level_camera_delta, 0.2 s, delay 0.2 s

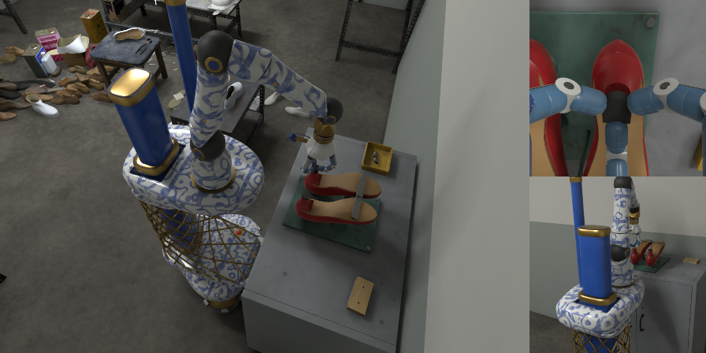R 183 846 658, -1 100 0, 76 0 65, 18, tips 0 -18 131, 15 8 132, -14 7 132. Base. Camera 986, 2 81 59, 100 -2 0

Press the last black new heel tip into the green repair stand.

R500505499500500500485t500505497i492496495m507495495 B500500500
